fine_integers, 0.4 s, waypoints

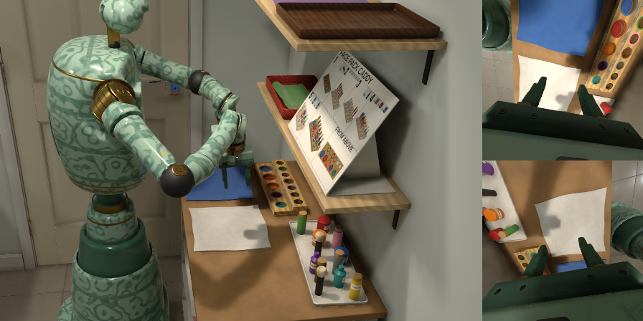R 420 -259 984, 10 1 -100, -100 0 -10, 60. L 424 -88 985, 10 2 -99, 99 -1 10, 61. Base. Camera 154 -1751 1896, 16 86 -48, 99 -16 4
41983,-25939,98449,-21673,21637,-953,6010,42409,-8829,98544,21862,21705,1372,6090,0,0,0

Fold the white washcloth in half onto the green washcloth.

41124,-30900,86030,-22109,22203,75,6010,41125,-13728,85956,22307,22168,367,6090,1,8,0
